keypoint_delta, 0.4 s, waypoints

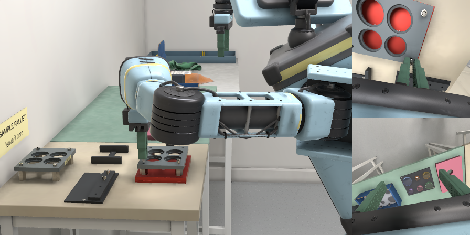R 152 264 1806, 0 100 0, -22 0 -98, 110. L -91 441 1284, 0 100 0, -9 0 -100, 8. Base. Camera 511, 0 26 96, 100 2 0

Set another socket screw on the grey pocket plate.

R500500500 L500510500500501508499501492 B500500500
